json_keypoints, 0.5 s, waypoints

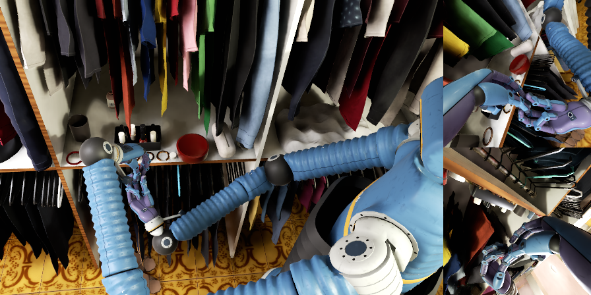R 710 267 984, 38 -24 89, 92 2 -39, 31, tips 15 18 145, 24 64 142, 6 65 142, -9 31 71. L 712 269 1004, -5 -8 -100, -5 100 -8, 15, tips 14 -27 144, 24 -55 141, 6 -59 142, -10 -36 57. Camera 115 751 2058, 34 -55 -77, -79 -61 9
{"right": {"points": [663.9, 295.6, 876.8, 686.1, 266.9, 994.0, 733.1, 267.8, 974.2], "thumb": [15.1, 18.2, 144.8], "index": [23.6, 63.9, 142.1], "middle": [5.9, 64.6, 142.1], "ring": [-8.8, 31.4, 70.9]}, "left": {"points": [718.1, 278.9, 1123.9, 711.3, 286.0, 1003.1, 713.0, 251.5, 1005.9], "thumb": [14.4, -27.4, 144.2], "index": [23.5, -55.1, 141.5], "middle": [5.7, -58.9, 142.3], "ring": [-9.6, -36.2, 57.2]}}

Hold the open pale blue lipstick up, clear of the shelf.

{"right": {"points": [663.8, 295.8, 876.2, 694.5, 267.2, 989.8, 724.4, 267.8, 977.2], "thumb": [15.1, 29.8, 143.8], "index": [23.6, 57.3, 142.2], "middle": [5.9, 57.4, 142.2], "ring": [-8.6, 31.2, 70.3]}, "left": {"points": [718.0, 278.9, 1123.7, 711.6, 278.7, 1003.4, 712.6, 258.8, 1005.1], "thumb": [14.4, -36.8, 143.8], "index": [23.1, -53.5, 141.0], "middle": [5.6, -50.6, 138.3], "ring": [-9.6, -36.3, 57.1]}}
